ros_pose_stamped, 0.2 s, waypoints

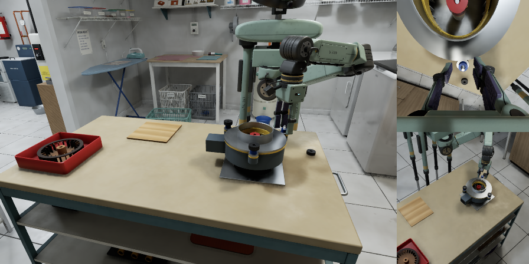R 640 45 134, -1 0 -100, -89 -45 1, 45. Base. Camera 1412 -30 456, -87 -26 -42, -27 96 -3
pose: {position: {x: 0.6404, y: 0.0449, z: 0.1344}, orientation: {x: 0.852, y: -0.524, z: -0.002, w: 0.003}}
gripper: {position: 0.0453}
base: {forward: 0.0000, left: 0.0000, turn_left: 0.000}

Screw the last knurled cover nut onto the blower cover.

pose: {position: {x: 0.6356, y: 0.0540, z: 0.1524}, orientation: {x: 0.915, y: -0.405, z: 0.003, w: 0.001}}
